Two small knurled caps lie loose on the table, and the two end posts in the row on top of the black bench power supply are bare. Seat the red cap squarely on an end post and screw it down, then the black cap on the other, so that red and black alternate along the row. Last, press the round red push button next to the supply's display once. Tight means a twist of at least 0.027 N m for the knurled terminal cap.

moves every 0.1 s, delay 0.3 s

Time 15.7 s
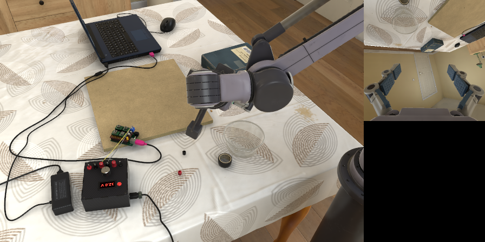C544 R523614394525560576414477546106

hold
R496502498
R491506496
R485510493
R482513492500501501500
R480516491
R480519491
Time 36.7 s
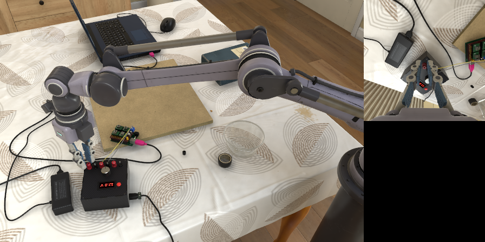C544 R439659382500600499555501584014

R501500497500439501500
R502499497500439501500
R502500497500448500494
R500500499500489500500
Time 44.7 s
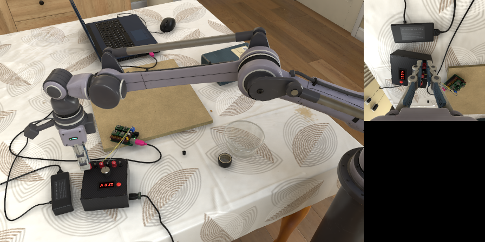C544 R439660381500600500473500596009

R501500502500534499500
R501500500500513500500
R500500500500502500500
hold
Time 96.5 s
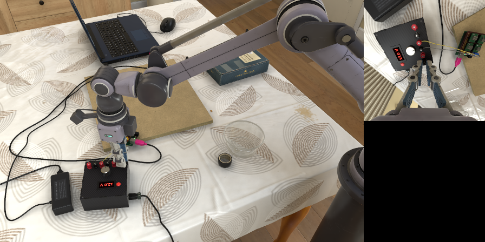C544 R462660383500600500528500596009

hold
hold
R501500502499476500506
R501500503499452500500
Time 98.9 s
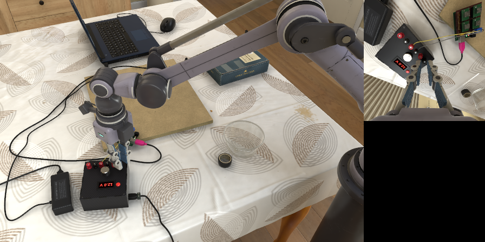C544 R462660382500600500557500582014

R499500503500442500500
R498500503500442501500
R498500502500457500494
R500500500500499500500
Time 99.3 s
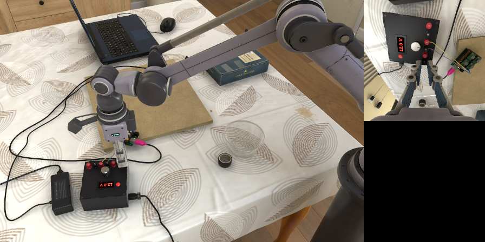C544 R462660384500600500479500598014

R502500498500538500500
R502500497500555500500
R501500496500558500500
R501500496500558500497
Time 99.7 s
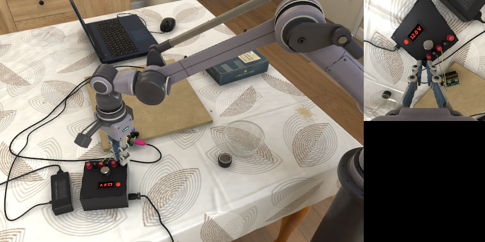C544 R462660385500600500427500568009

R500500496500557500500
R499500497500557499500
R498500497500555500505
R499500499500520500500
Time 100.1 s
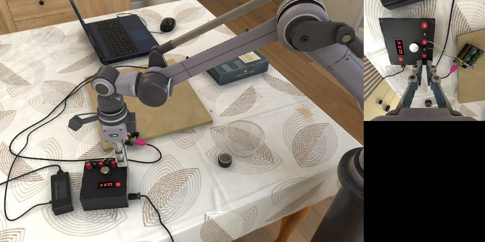C544 R462660384500600500490500600009

R501500502499475500500
R502500504499449500500
R501500504500443500500
R500500503500442500500
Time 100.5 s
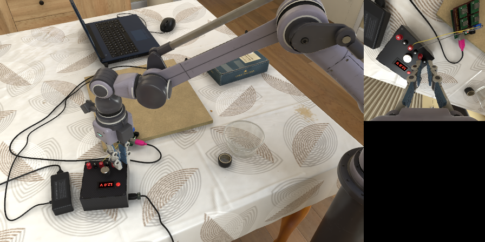C544 R462660382500600501563500578013

R499500503500442500500
R499500503500443500500
R498500503500443501500
R498500502500464500494
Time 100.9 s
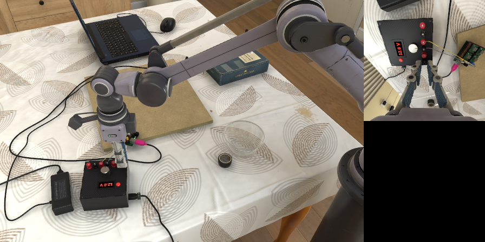C544 R462660384500600500485500599014

R500500500500508500500
R502500497500544500500
R502500496500557500500
R501500496500558500500
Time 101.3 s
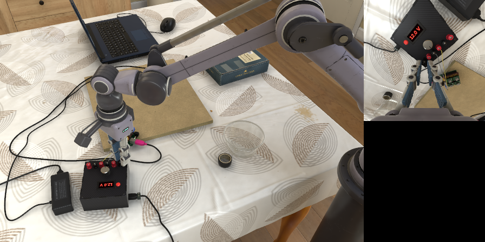C544 R462660385500600500424500565014

R500500496500558500500
R500500496500559500500
R499500497499558500500
R499500497499548500500
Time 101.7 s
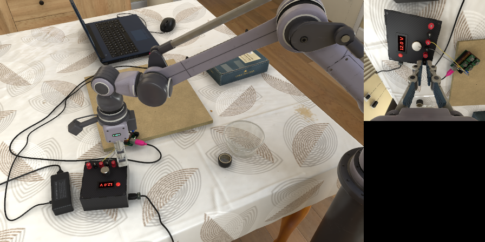C544 R462660384500600500485500599009

R499500499500525500500
R500500500500507500500
hold
hold
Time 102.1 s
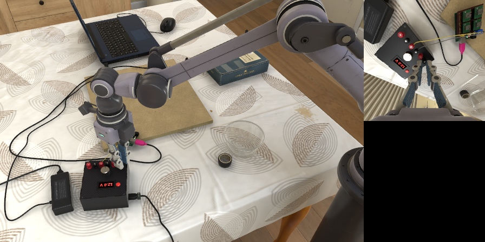C544 R462660382500600500555500584009

R501500502500476500505
R501500503500452500500
R501500504500443500500
R500500503500442500500
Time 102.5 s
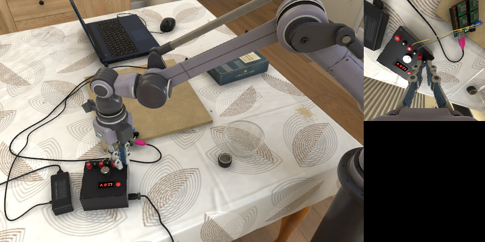C544 R462660382500600500566500576009

R500500503500442500500
R499500503500442500500
R498500504500441500500
R498500503500449500494
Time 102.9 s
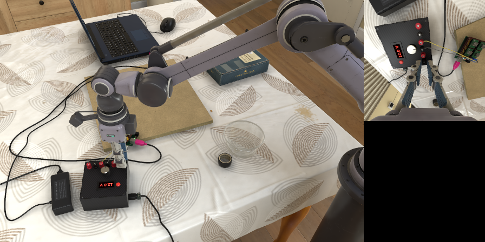C544 R462660384500600500495500600014

R500500500500489500500
R501500498500532500500
R501500497500553500500
R501500496500558500500
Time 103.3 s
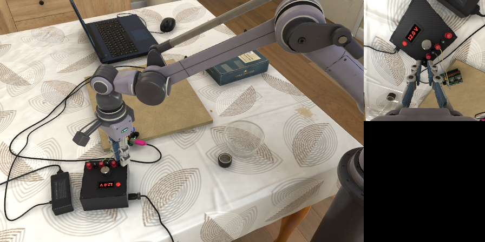C544 R462660385500600500429500570014

R501500496500558500497
R500500496500557500500
R499500496500558500500
R498500497500557500506
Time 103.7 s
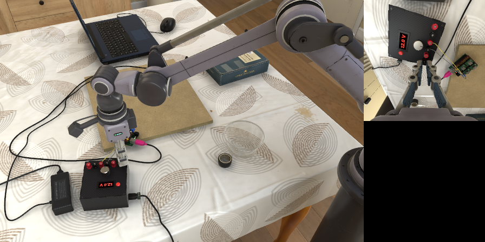C544 R462660384500600500476500597009

R499500499500528500500
R501500501500483500500
R502500503500453500500
R501499504499443500500
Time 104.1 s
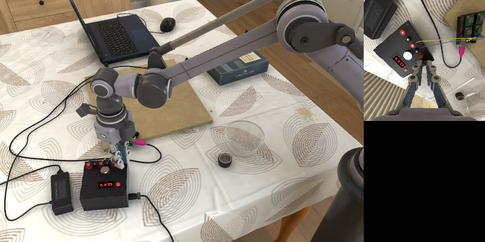C544 R462660383500600500548500588009

R500500504499442500500
R499500503500443500500
R499500503500442500500
R498500503500442500500
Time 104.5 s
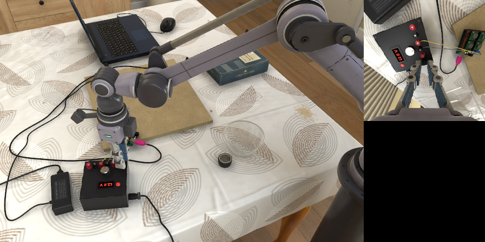C544 R462660383500600500510500599015

R498500502500457501493
R500500500500499500500
R502500498500538500500
R502500497500555500500
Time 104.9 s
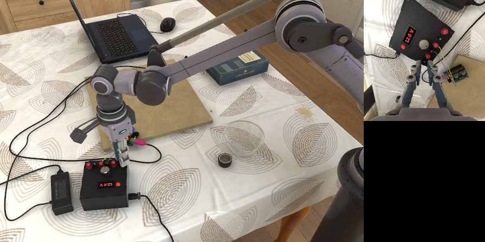C544 R462660385501600500440501580015

R502500497500557500500
R501500496500557499500
R500500496500558499500
R499500496500558500500
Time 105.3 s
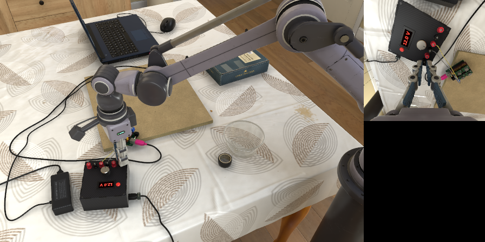C544 R462660384500600500460500592009

R498500497500555500505
R499500499500519500500
R501500501500474500500
R502500503500449500500
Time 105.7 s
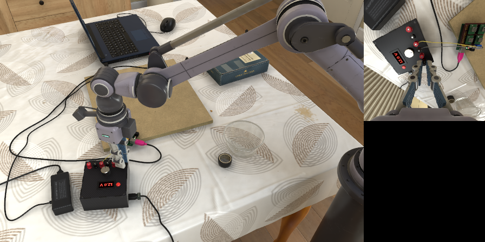C544 R462660383500600500542500591009

R501500504499443500500
R500500504499443500500
R499500504500442500500
R498500503500442500500
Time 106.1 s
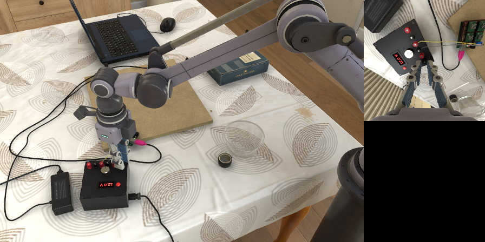C544 R462660383500600500537500593014

R498500503500443500500
R499500502500464501494
R500500500500508501500
R502500498500544500500
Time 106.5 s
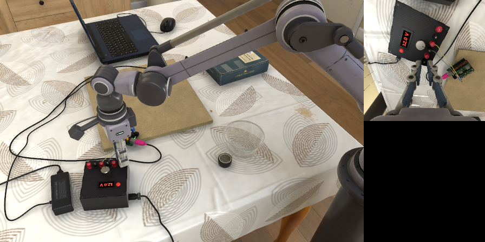C544 R462660384501600500445500584014

R502500496500557499500
R501500496500558499500
R500500496500558500497
R499500496500558500500
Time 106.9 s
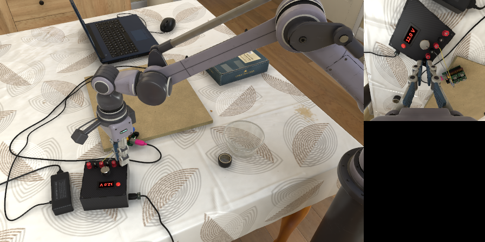C544 R462660385500600500445500584009

R499500496500559500500
R499500497500548500500
R499500499500525500500
hold
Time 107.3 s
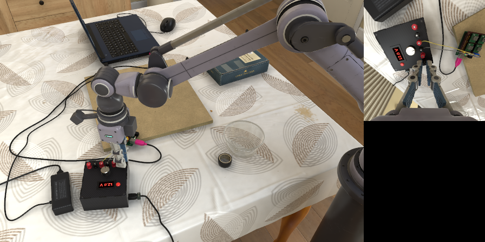C544 R462660383500600500527500596009

hold
R501500502499476500505
R501500503500452500500
R501500503500443500500
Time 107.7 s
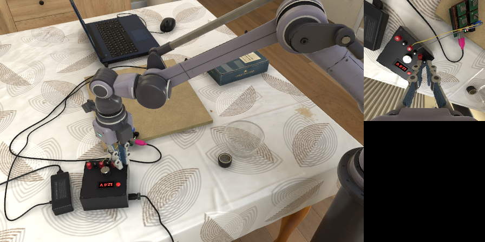C544 R462660382500600500566500575009

R501500503500442500500
R500500504500442500500
R499500504500441500500
R498500503500442500500
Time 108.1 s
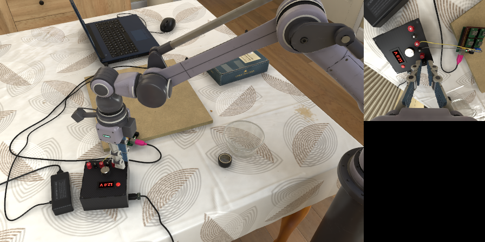C544 R462660383500600500516500599014

R498500502500450500494
R499500500500489500500
R501500499500532500500
R502500497500553500500
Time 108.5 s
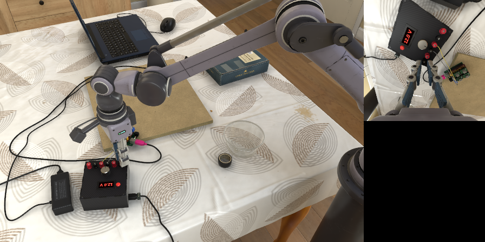C544 R462660385500600500436500577014

R501500497500557500500
R501500496500558500497
R500500496500558500500
R499500496500557500500
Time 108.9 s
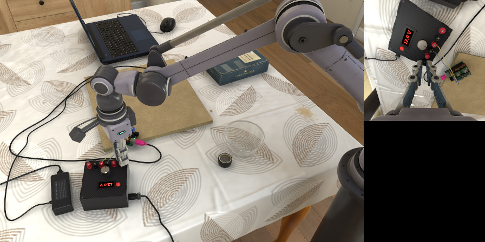C544 R462660384500600500455500590009

R498500497500557500505
R499500498500529500500
R501500501500483500500
R502500503499452500500
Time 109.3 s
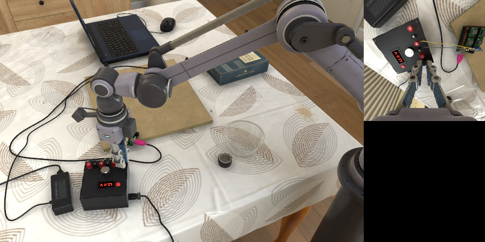C544 R462660383500600500528500596009

R501500504499443500500
R500500504500443500500
R499500504500442501500
R499500503500442501500
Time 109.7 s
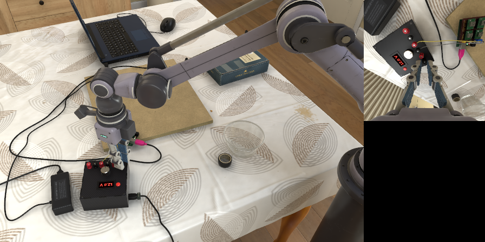C544 R462660383500600500531500595014

R498500503500442500500
R498500502500456500494
R500500500500499500500
R502500498500538500500
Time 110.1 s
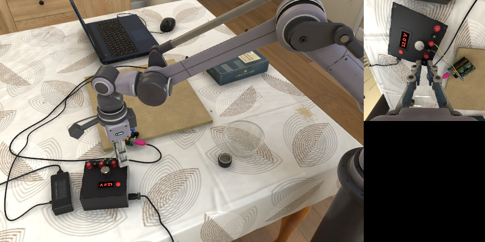C544 R462660384500600500459500591014

R502500497500555500500
R502500496500558500500
R501500496500558499500
R500500496500557499500
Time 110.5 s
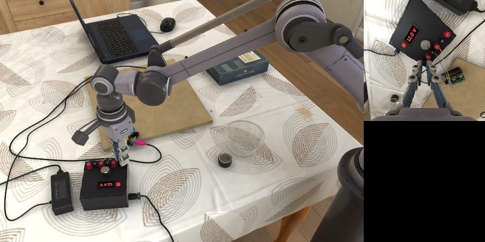C544 R462660385500600500441500581009

R499500497500557500500
R498500497500555500505
R499500499499520500500
R501500501499475500500
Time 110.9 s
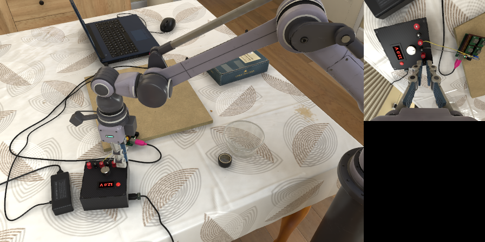C544 R462660383500600500522500598009

R502500504500449500500
R501500504500443500500
R500500504500443500500
R499500503500442500500
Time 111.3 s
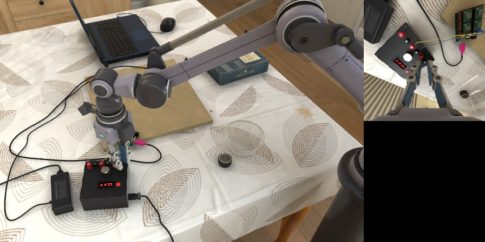C544 R462660383500600500547500588014

R498500503500442500500
R498500503500442500500
R499500502500464500493
R500500499500509500500
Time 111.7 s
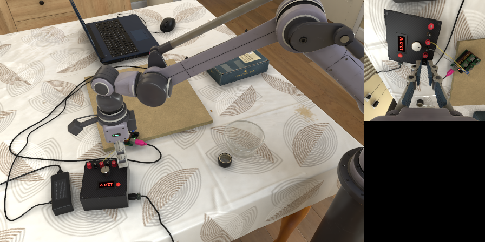C544 R462660384500600500465500594014

R501500498500544500500
R502500497500557501500
R501500496500559500500
R500500496500558500497
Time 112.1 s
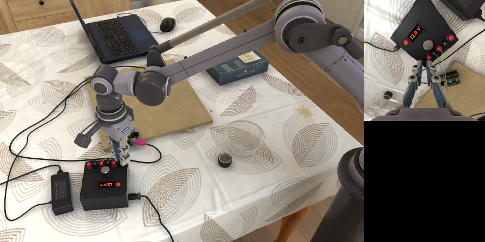C544 R462660385501600500430500571009

R500500497500548500500
R500500498500525500500
hold
hold
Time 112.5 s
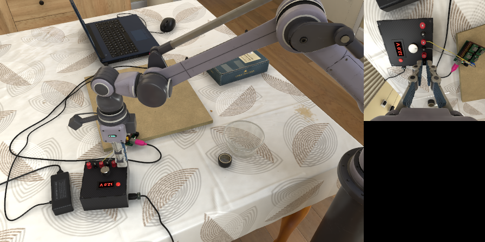C544 R462660383500600500507500600009

hold
R500500500499508500500
R500500499500516500500
R499500499500519500500
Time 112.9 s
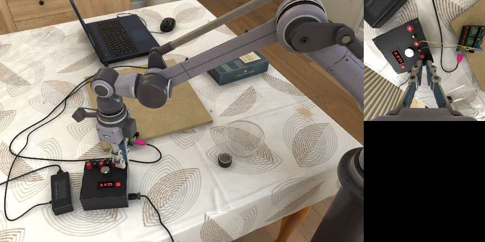C544 R462660383500600500529500596009

R499500499500518500500
R499500499500518500500
R499500499500518500500
R500500499500511500500
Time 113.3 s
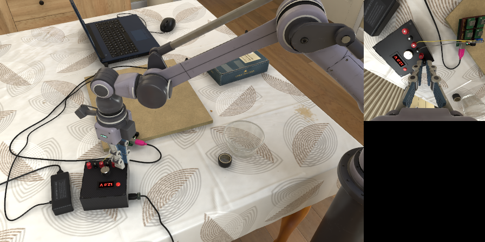C544 R462660383500600500546500589009

R500500500
hold
hold
R500500500500498500505
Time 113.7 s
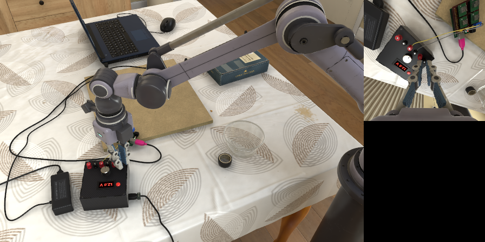C544 R462660382500600500564500577009

R500500501500492500500
R501500502500474500500
R501500503500456500500
R501500503500448500500
R501500503499448500500
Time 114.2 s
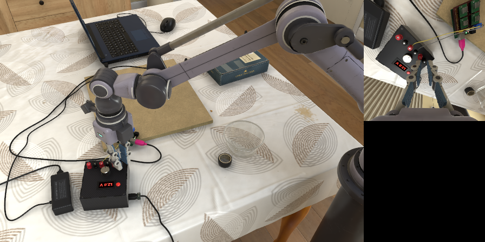C544 R462660382500600500563500578014

R500500502499457500500
R499500502500469500493
R500500501500483500500
hold
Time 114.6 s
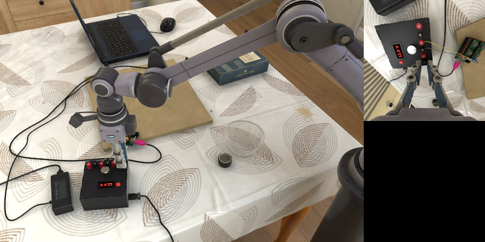C544 R462660383500600500505500600014

R500500500500499500500
R500500500500501500500
R500500499500507500500
R500500499500513500500
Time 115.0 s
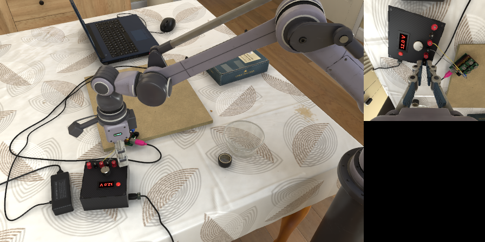C544 R462660384500600500467501594009

R500500499500516500500
R500500499500515500500
R500500499500509500500
hold
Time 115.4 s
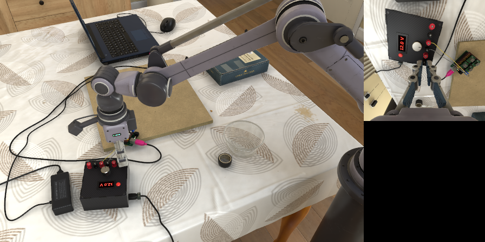C544 R462660384500600500476500597009

R500500500500501500500
hold
hold
R500500500500500500507
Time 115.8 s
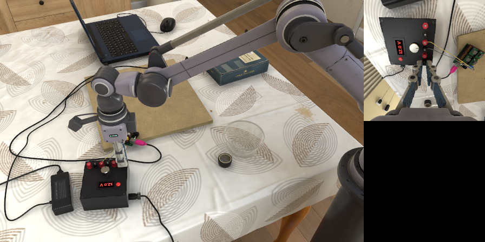C544 R462660384500600500489500599009

hold
hold
hold
R500499500
R500493500
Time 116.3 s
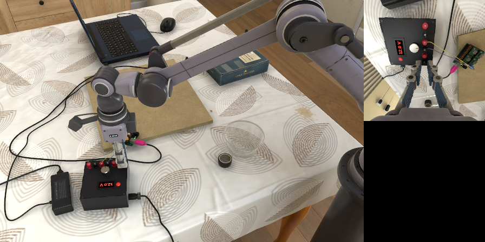C544 R462660384500600500490500599015

R501487500500500502500
R501482499501501507500
R502480496501503513484
R501482489501504517500
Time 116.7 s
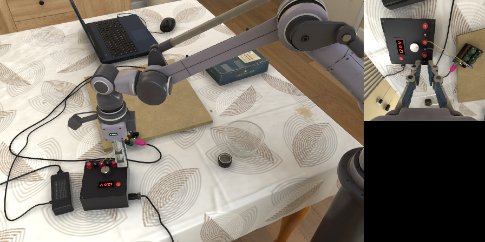C544 R462659384500600500490500599016

R500486483500505520500
R499495478500505523500
R499504476500505524500
R499510477500505523500
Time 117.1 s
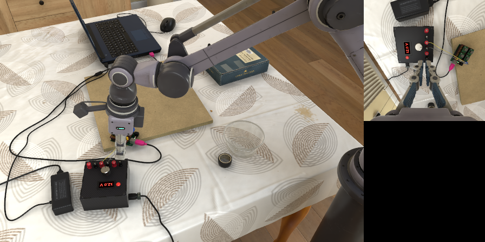C544 R463650380480598501495498600000

R500514482499505522500
R501515488499504519500
R501514493499502514500
R501509497499501508500
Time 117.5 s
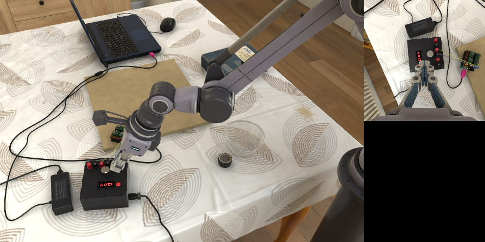C544 R462652371448585504503498600000

hold
hold
hold
R499501501
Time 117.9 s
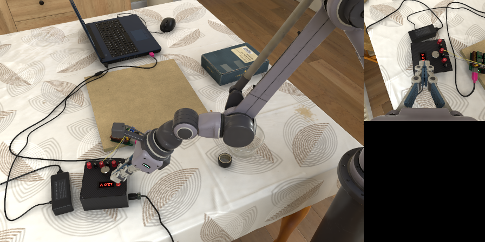C544 R463657368433574505507500600000

R499504500
R499506500
R499506499
R500505500
R500505500
